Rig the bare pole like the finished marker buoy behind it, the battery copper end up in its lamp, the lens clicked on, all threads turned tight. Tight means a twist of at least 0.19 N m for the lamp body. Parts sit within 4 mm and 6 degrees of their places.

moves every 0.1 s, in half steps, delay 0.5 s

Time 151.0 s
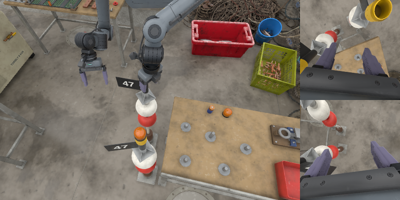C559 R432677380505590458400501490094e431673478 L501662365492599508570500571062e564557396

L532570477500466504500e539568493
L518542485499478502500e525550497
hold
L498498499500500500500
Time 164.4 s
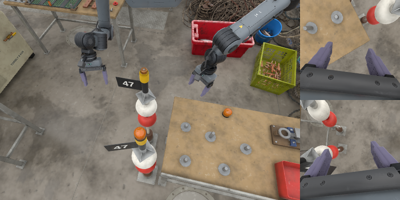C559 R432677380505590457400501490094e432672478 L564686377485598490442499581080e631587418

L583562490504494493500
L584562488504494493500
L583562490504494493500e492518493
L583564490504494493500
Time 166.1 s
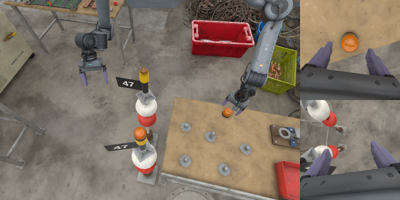C559 R432677380505590458400501490094e431672478 L622730371499600500429500571080e632605421

L502544501498500499500
L500534500
L500518500
hold
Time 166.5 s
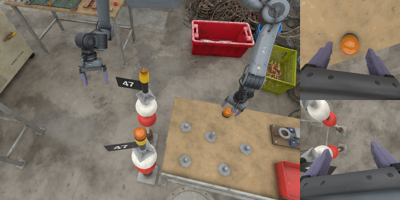C559 R433677380505590458400501490094e431672478 L622734371500600501429500571080e630608420

hold
hold
L500500500500500500460
L500500500500500500460
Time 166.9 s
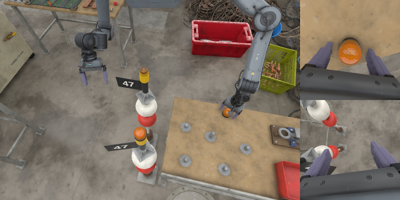C559 R432677380505590458400501490094e431672478 L622743371500600500429500571080e626614418

L500500500500500500460
L500500500500500500460
L500500500500500500460
L500500500500500500460
L500498500500500500490
L500478500500500500490
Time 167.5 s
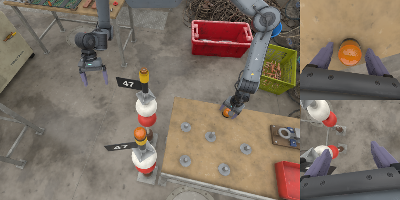C559 R433677380505590458400501490094e431672478 L622743371500600500429501571069e626615418

L497454498500502500490
L484430488500508500500
L466420479502514501500
L442430468502524501500
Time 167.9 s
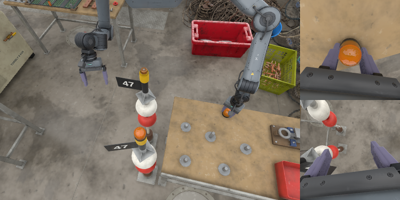C559 R433677380505590458400501490094e431672478 L622743371500600500429501571047e626615418

L424446459500532500500
L414452460501534498500e460470457
L414452464501534498500e458466458
L416448473500536500500
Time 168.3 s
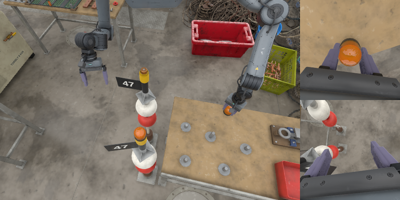C559 R433677380505590458400501490094e431672478 L619732369501600499432501574047e630609419

L415446486502536501500
L418444497502536501500
L419442507500536500500
L420440517500536500500
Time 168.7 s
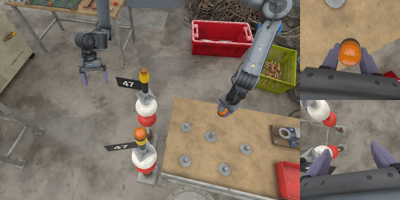C559 R432677380505590458400500490094e431672478 L603719360501600500452501587047e625601413

L419438521500536500500
L420436524502536501500
L420436524502536501500
L420438524502536501500
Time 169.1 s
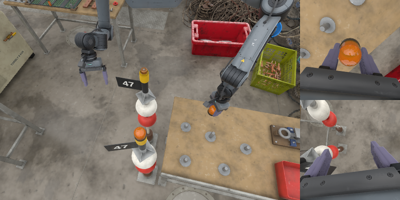C559 R432677380505590458400501490094e431672478 L585707358501600500478500597047e619593406

L420438524500536500500
L422438525500536500500
L421438527502534501500e453454485
L420440529502536501500e450456486
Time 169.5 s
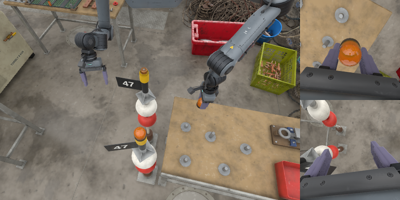C559 R432677380505590458400501490094e431672478 L567693362500600500505500600047e614585403

L420442529500536500500
L419446533500536500500
L421448534500536500500
L421454539500536500500
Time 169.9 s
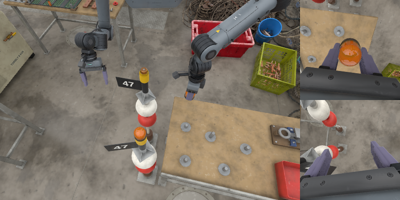C559 R433677380505590458400501490094e431672478 L549679367500600500532500595047e607577400

L417460541502534501500
L415468544502536501500
L414476549500536500500
L412484552500536500500
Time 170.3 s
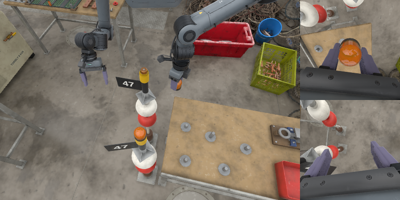C559 R433677380505590458400501490094e432672478 L531667374500600500557500582047e596568397

L414490553500534500500
L431494545500526500500
L453498532500518500500
L475500515502510501500
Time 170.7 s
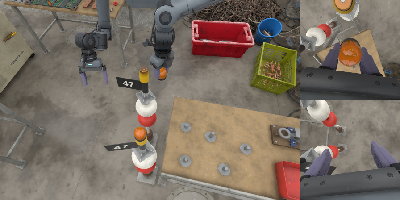C559 R433677380505590458400501490094e432672478 L512658382500600500578500563047e582562395

hold
hold
hold
L500510500
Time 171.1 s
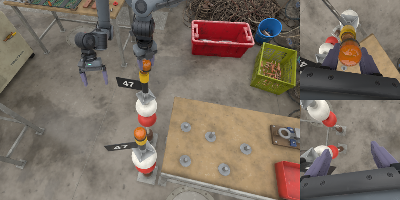C559 R432677380505590458400500490094e431672478 L495656393500600500590500544047e565560395

L500520500497500501500
L500526500
L500528500
L501532498
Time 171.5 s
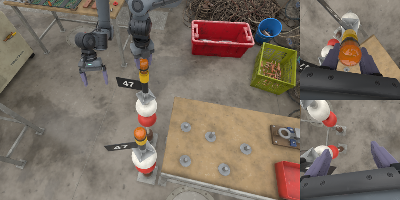C559 R433677380505590458400501490094e432672478 L494656394500600500591500541047e562560395

L503534499
L500530500e492512498
L500524500
L502528501
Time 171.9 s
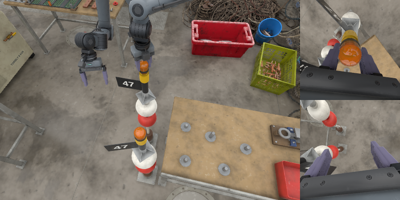C559 R433677380505590458400501490094e432672478 L494661394500600499591501541047e562562394

L502534501
L502536501
hold
hold
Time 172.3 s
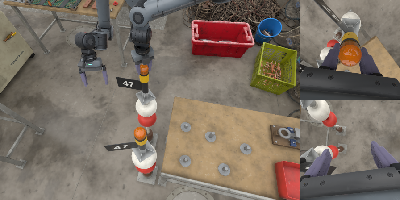C559 R433677380505590457400501490094e432672478 L493666394500600500591501541047e561565393

L502526501
L502516501
L502506501
L502500501
L500498500
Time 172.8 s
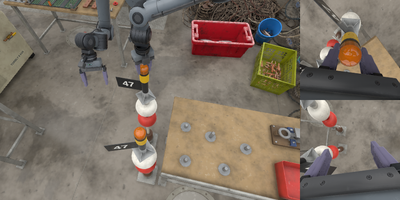C559 R433677380505590457400501490094e432672478 L493667394500600499591500542047e560565393

hold
hold
L500498500500500500527
hold
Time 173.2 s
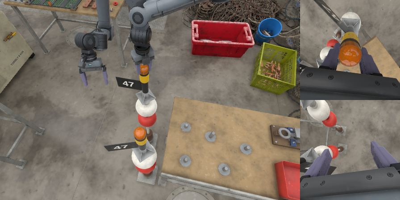C559 R432677380505590457400501490094e432672478 L493667394500600499591500542047e560565393

hold
hold
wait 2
L500488500
L500468500
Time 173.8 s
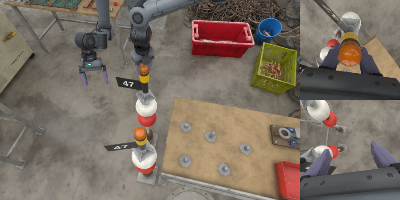C559 R432677380505590458400501490094e431672478 L493666394500600499591500542055e560565393

L505444503
L510422511
L527422525
L547440547
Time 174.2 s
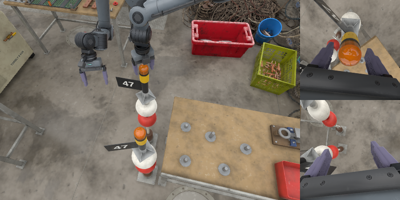C559 R432677380505590458400501490094e432672478 L494666394500600499591500542074e560565393

L551462554
L543476545
L527486528
L512494512
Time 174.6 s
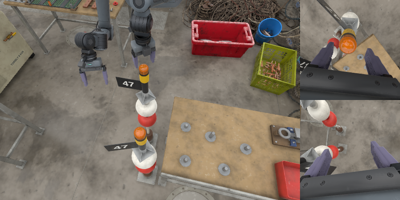C559 R432677380505590458400501490094e432672478 L495652395500600499591501542074e564558396

hold
hold
hold
hold
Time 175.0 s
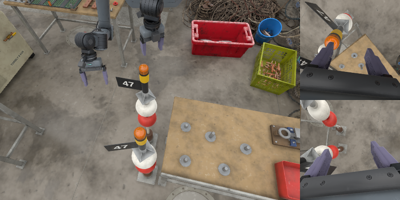C559 R433677380505590458400501490094e432672478 L505644406500600499591501542074e574552398

hold
hold
hold
hold
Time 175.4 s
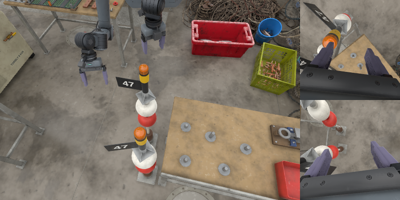C559 R433677380505590458400501490094e432672478 L506644407500600499591501542074e575551399

hold
hold
hold
hold
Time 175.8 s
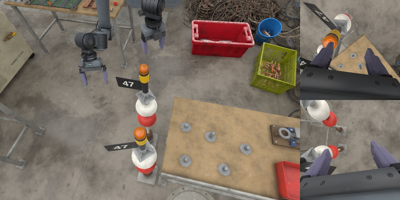C559 R433677380505590458400501490094e432672478 L506644407500600499591500542074e575551399

done
